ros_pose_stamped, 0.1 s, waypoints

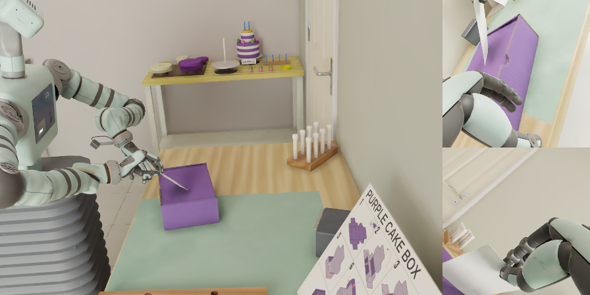R 444 -176 967, 69 33 -64, 58 28 76, 0, tips 13 31 104, 18 40 105, 3 41 105. L 355 -21 871, 0 1 -100, -81 59 0, 42, tips 13 -12 105, 17 -67 105, 4 -67 105. Base. Camera 630 -1367 1533, -1 92 -40, 100 -3 -8
right_pose: {position: {x: 0.4441, y: -0.1755, z: 0.9670}, orientation: {x: 0.482, y: 0.768, z: 0.356, w: 0.226}}
right_gripper: {position: 0.0000}
right_thumb: {thumb_x: 0.0133, thumb_y: 0.0309, thumb_z: 0.1036}
right_index: {index_x: 0.0182, index_y: 0.0399, index_z: 0.1046}
right_middle: {middle_x: 0.0031, middle_y: 0.0414, middle_z: 0.1052}
left_pose: {position: {x: 0.3554, y: -0.0207, z: 0.8712}, orientation: {x: -0.454, y: 0.891, z: 0.002, w: 0.002}}
left_gripper: {position: 0.0424}
left_thumb: {thumb_x: 0.0130, thumb_y: -0.0119, thumb_z: 0.1049}
left_index: {index_x: 0.0175, index_y: -0.0667, index_z: 0.1051}
left_middle: {middle_x: 0.0035, middle_y: -0.0670, middle_z: 0.1051}
base: {forward: 0.0000, left: 0.0000, turn_left: 0.000}

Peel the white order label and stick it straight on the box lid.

right_pose: {position: {x: 0.4445, y: -0.1754, z: 0.9661}, orientation: {x: 0.485, y: 0.765, z: 0.356, w: 0.230}}
right_thumb: {thumb_x: 0.0140, thumb_y: 0.0369, thumb_z: 0.1015}
right_index: {index_x: 0.0174, index_y: 0.0357, index_z: 0.1028}
right_middle: {middle_x: 0.0033, middle_y: 0.0397, middle_z: 0.1044}
left_pose: {position: {x: 0.3593, y: -0.0156, z: 0.8935}, orientation: {x: -0.467, y: 0.884, z: 0.003, w: 0.001}}
left_gripper: {position: 0.0419}
left_thumb: {thumb_x: 0.0128, thumb_y: -0.0124, thumb_z: 0.1040}
left_middle: {middle_x: 0.0034, middle_y: -0.0666, middle_z: 0.1049}
base: {forward: 0.0003, left: -0.0001, turn_left: 0.000}
